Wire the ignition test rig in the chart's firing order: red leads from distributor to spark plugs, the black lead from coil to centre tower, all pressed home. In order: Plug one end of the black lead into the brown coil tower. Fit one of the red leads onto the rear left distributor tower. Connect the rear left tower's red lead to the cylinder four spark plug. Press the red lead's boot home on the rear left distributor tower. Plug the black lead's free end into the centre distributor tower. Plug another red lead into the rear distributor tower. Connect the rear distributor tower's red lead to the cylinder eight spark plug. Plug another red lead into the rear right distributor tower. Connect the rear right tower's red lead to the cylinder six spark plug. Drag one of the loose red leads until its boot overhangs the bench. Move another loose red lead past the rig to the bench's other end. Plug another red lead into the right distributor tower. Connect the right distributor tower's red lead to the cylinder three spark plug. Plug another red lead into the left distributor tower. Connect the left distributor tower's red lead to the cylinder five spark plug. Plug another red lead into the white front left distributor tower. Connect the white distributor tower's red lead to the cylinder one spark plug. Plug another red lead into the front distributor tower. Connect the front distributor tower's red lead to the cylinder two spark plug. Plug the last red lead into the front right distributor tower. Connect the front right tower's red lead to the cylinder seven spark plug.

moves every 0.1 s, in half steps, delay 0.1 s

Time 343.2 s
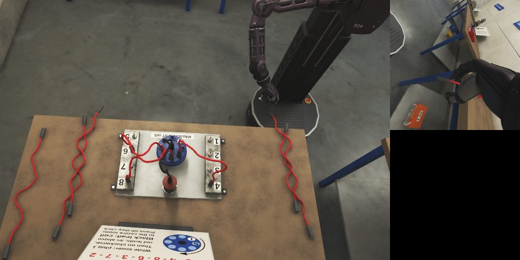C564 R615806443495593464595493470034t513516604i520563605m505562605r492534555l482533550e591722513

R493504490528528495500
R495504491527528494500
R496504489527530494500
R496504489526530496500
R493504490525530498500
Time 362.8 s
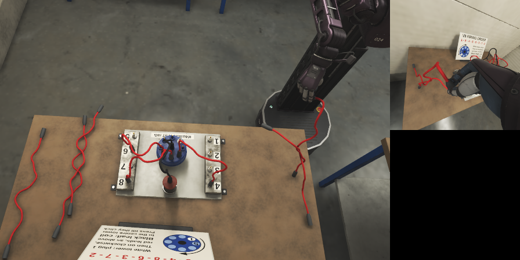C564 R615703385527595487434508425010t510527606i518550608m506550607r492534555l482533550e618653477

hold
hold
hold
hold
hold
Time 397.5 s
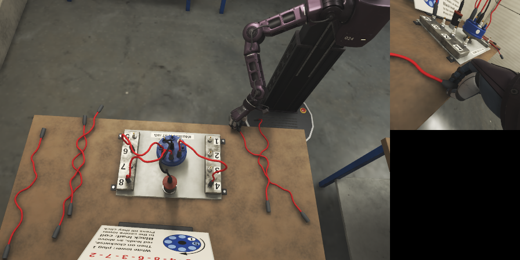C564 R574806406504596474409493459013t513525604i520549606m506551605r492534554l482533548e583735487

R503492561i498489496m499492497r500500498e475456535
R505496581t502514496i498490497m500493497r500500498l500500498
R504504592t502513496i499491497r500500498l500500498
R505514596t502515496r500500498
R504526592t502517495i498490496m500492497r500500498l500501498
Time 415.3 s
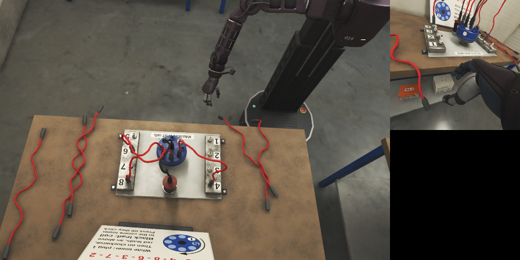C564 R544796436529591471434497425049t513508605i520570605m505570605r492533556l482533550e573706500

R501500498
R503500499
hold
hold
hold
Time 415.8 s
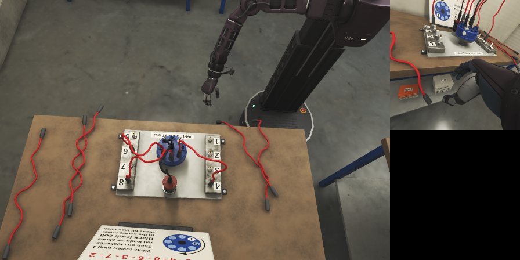C564 R544796436529591471434497425049t513508605i520570605m505570605r492533556l482533550e573706499

hold
hold
hold
hold
hold
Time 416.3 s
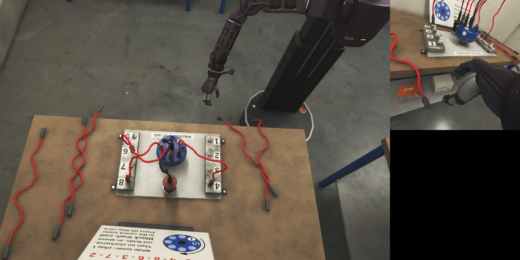C564 R544796436529591471434497425049t513508605i520570605m505570605r492533556l482533550e573706499

hold
R483488488t500505500i500495500m500495500
R460476477
R443466470i500495500m500495500
R440464473499500502500t500504500i500496500m500496500
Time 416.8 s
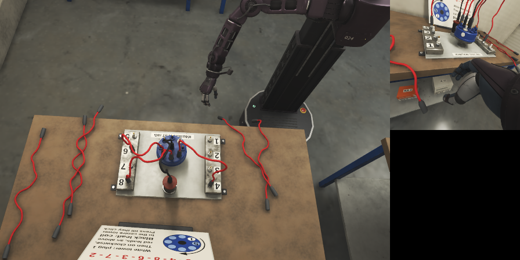C564 R540795434529591471434497425043t513511605i520567605m505567605r492533556l482533550e572705495

R441464475t500504499m500497499
R441460475t501518496i499491498m500491497r500500498l501501498
R436454471500500500500t500506499i499496499m500497499r500500499l501500500
R445438475t501514497i499492499m500493499r500500498l500500498
R463420485t499492502i500504501m500504502r500500501l500500501
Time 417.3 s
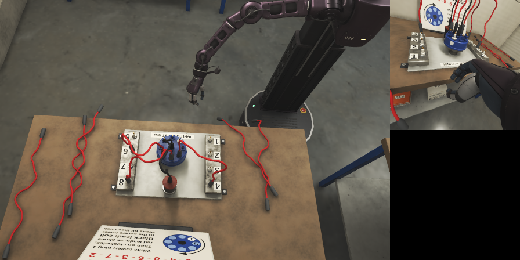C564 R523784427529591471434497425022t514524603i519558604m505559604r492533555l482533549e573711487

R487414499i501505501
R520432509
R540454518
R547464523
R557458530
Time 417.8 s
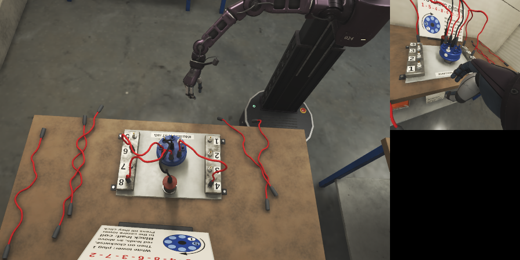C564 R522769427528592471434497425032t513517604i520562605m505562605r492533556l482533550e571693487

R575452543e516404538
R589450551e524408559
R596450554
R570466538
R536484516
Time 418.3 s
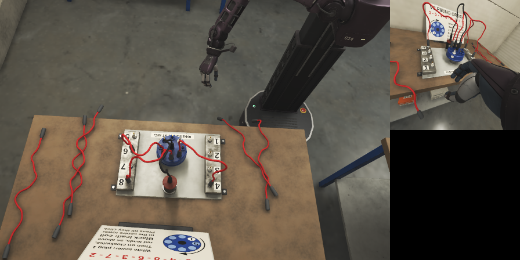C564 R540758438527592471434496425033t513517605i520562605m505562605r492533556l482533550e576670497

hold
hold
hold
hold
hold
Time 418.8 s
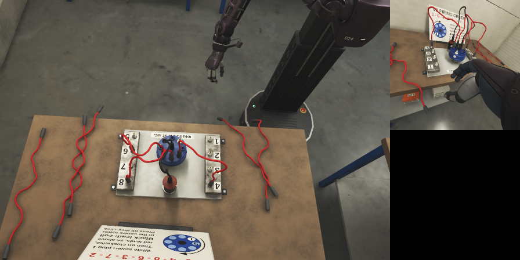C564 R544756440528591471434497425033t513517605i520562605m505562605r492533556l482533550e577667500

R505500498
hold
R503500497
hold
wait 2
R503494499
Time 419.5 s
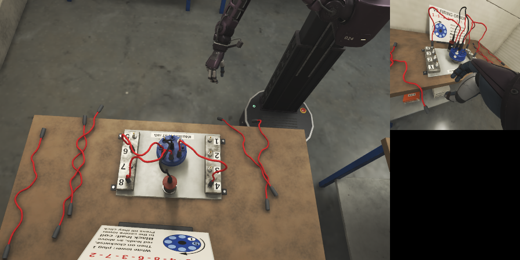C564 R544756440528591471434497425033t513517605i520562605m505562605r492533556l482533550e577667500

R503480499e499482497
R503462499e499464497
R503446499e501450498
R503442499e502448496
R503448499e502452496
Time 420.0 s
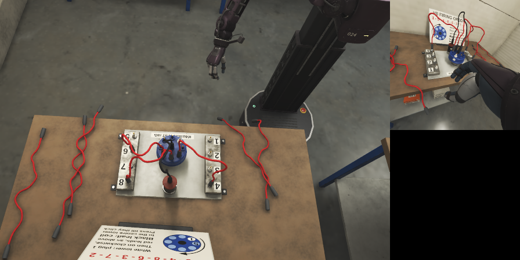C564 R544746440528591471434497425033t513517605i520562605m505562605r492533556l482533550e578658500

R503456499e499458497
R503458499e499460497
R503460499e498462499
R503470499e494470499
hold
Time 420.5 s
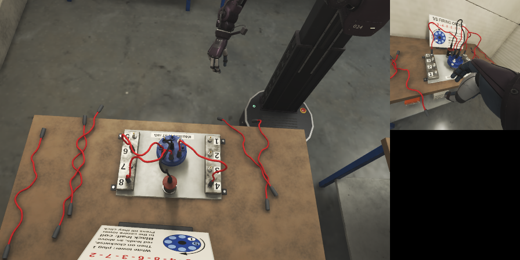C564 R544737440528591471434497425033t513517605i520562605m505562605r492533556l482533550e578649500

hold
hold
hold
hold
B501499499
B504493496
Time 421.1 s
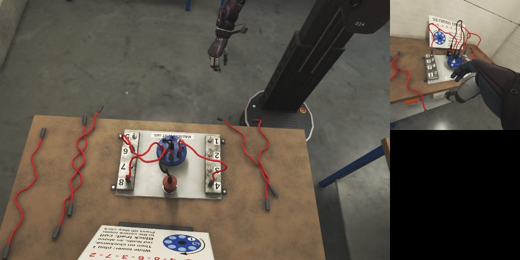C564 R544736440528591471434497425033t513517605i520562605m505562605r492533556l482533550e577647501

B510484491
B517473485
B523464479
B528457475
R499500497 B531451472
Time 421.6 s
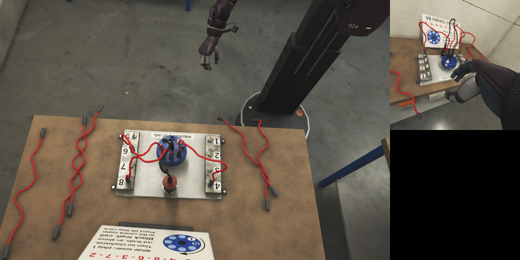C564 R532736440527591470431496428033t513517605i520562605m505562605r492533556l482533550e566647499

B533447469
B533447469
B533447469
B531450472
B528456475
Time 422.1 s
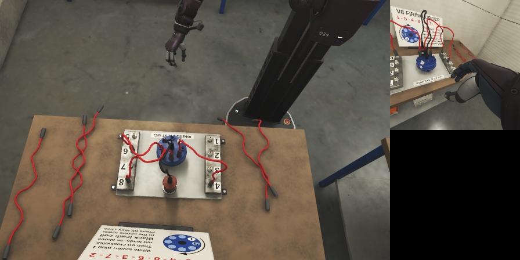C564 R493736443523591467423497436033t513517605i520562605m505562605r492533556l482533550e533647498

B524463478
B517472483
B511481489
B505492495
hold
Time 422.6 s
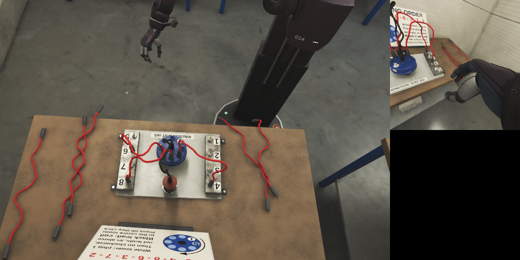C564 R473736447521591465419497441033t513517605i520562605m505562605r492533556l482533550e519647499

hold
hold
hold
hold
hold
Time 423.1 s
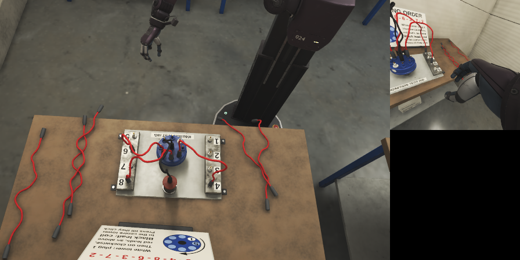C564 R474736447521591465419497441033t513517605i520562605m505562605r492533556l482533550e519647499

hold
hold
hold
hold
R536522483510496498500
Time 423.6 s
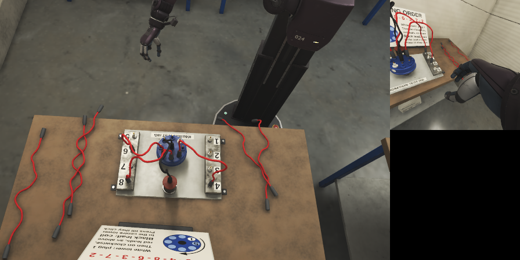C564 R474736447521591465419496441033t513517605i520562605m505562605r492533556l482533550e519647499

R573544469517494497500
R594556461522490495500
R594556461525490494500
R594558461527488493500
R593558459527488493500
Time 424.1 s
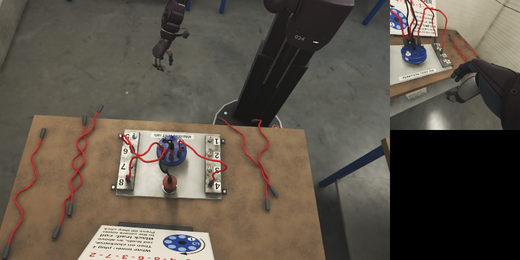C564 R492747441526595482423509437033t513517605i520562605m505562605r492533556l482533550e518656503

R592558462528488491500
R592560462531486490500
R592564462531484490500
R587568463529484489500
R583572463530486487500
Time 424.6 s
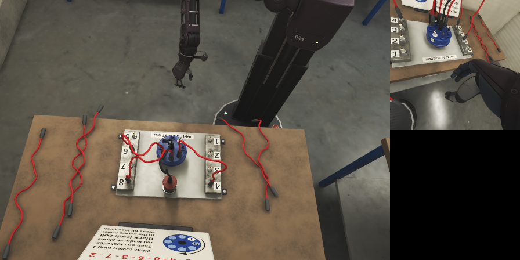C564 R512761433533594507431529434033t513517605i520562605m505562605r492533556l482533550e513667495

R577578467530486487500
R571586469528484486500
R561592473528484486500
R545600479528484486500
R529606485526484486500
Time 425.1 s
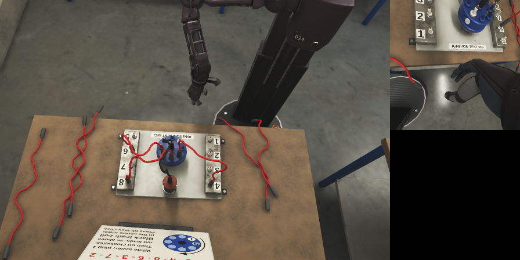C564 R530781426541585534445553436033t513517605i520562605m505562605r492533556l482533550e511690479

R517612492524486487500
R512612497523486488500
R518612499521486488500
R526604501518488489500
R536590503516490490500
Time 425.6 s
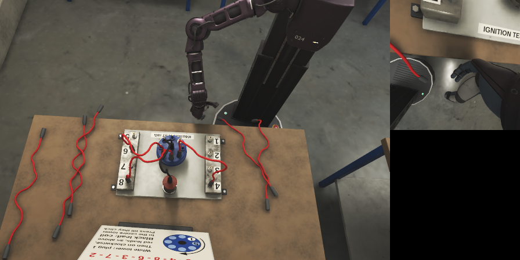C564 R536811425546568558462574444033t513517605i520562605m505562605r492533556l482533550e523718459

R540568505512492492500
R531542499
R514520498504496500500
R503506497
R501502498
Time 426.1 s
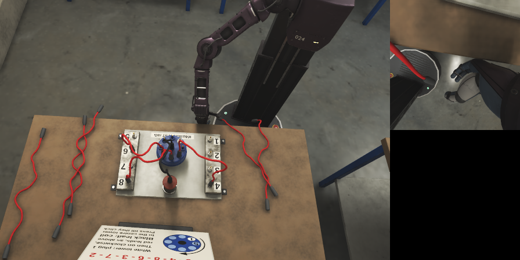C564 R543823427546561565469580448033t513517605i520562605m505562605r492533556l482533550e531726454

hold
hold
R499498497
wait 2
R515500505486498502500e483488519
R532502512470496504500
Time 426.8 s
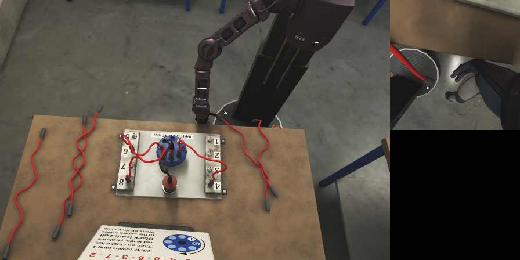C564 R543824427545561565469579447033t513517605i520562605m505562605r492533556l482533550e532727453

R540506514461492504500
R539510511461492504500
R539516507461494504500
R541518506463494505500
R543518502472496503500
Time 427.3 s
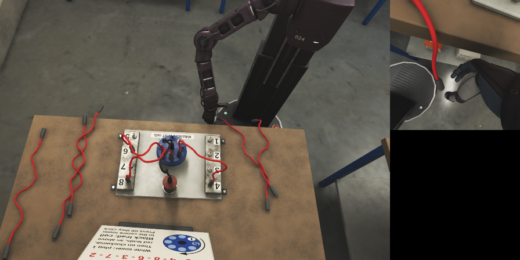C564 R552827428540580544470557423033t513517605i520562605m505562605r492533556l482533550e528724464

R541514501484498502500
R527510499
hold
R504504500
R502504501
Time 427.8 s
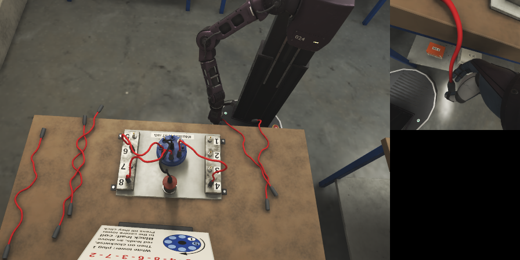C564 R558830428538585536471548418033t513517605i520562605m505562605r492533556l482533550e531728468

hold
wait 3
R500500500
R497500501
hold
hold
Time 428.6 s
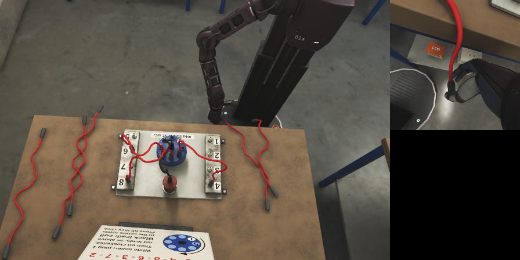C564 R558831428538585537471549418033t513517605i520562605m505562605r492533556l482533550e531728468

R502500501
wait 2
R504504500501500503500
R506506501503498503500
R505504502
hold
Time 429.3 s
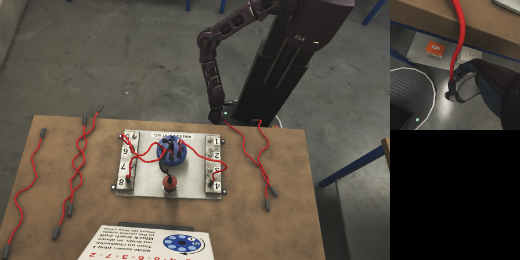C564 R558832429537585538470549418033t513517605i520562605m505562605r492533556l482533550e531729468

hold
hold
Rt501514500i498493501m498490500
Rt502516500m498492502
R503500499t501514500i499492501m499491501
Ri499492500m500490499
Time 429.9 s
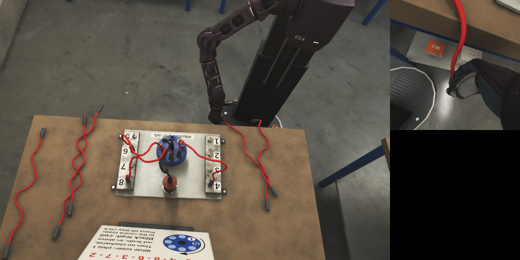C564 R558832429536585538471549418015t514528605i518557606m503555607r492533556l482533550e532729468

Rt500508498i499491499m500488497
Rt500512497i499490499m500488497
Rt500518494i499490498m501487495
Rt499522492i499488497
Rt499524491
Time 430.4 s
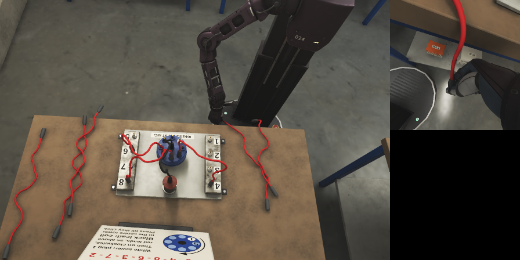C564 R558832429536585538471549418011t514527606i518551607m502550607r492533556l482533550e532729468

Rt498526490
hold
hold
hold
Rt498503499i500494498m501494497
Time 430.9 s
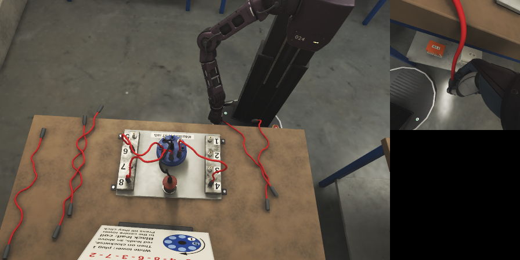C564 R558832429536585538471549418011t512528606i518552607m502551608r492533556l482533550e532729468

Rt501500500i500499500m500499500
Rt501498500i499502500m500502500
Rt501498499i499505500m499505500
Rt500493499i499511499m500509499
Rt500490498i501511498m501511498
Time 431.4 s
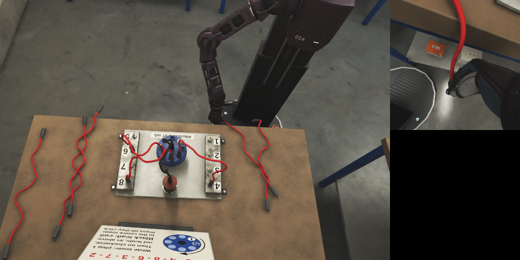C564 R558832429536585538471549418017t513524606i517554607m502554608r492533556l482533550e532729468

Rt500493499i502507498m502506498
Rt500498500i502501499m502501499
Ri502499500m502499499
Rt500501500i501498500
Rm501499500
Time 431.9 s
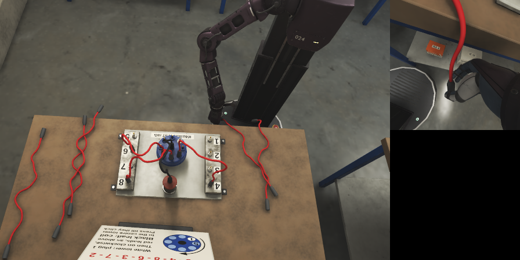C564 R558832429536585538471549418032t513517605i519562606m505561605r492533556l482533550e532729468

hold
hold
R504502502504502500500
R507504503508502501500
hold
R504500500
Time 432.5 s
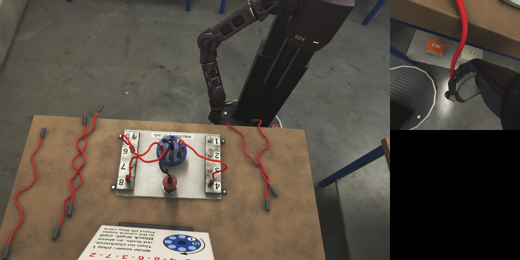C564 R559832430537584540470552420030t513518605i520561605m505560606r492533556l482533550e532730467

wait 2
Rt500506500i498494500m498494500
Rt501515500i499492501m498492501
Ri499492501m498491501
Ri500492500m500490500
Rt500509499i499492499m500489498
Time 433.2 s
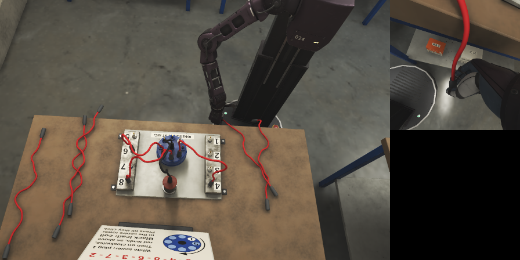C564 R559832429536584541470552420013t514528605i518553607m503554607r492533556l482533550e532730467

Rt500513497i499490498m501488496
Rt500519494i499490498m501489496
Rt500523492i499489497
Rt499524491
Rt498525490i499489496
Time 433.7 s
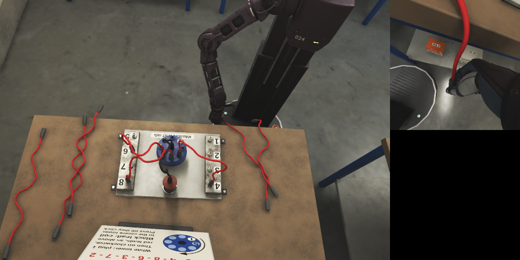C564 R559832429536584541470552420010t514528606i518550607m503551608r492533556l482533550e532730467

hold
hold
hold
hold
hold
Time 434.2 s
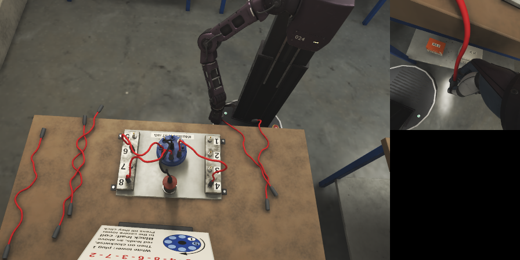C564 R559832429536584541470552420010t511529605i518550607m503553609r492533556l482533550e532730467

hold
hold
hold
hold
hold
hold
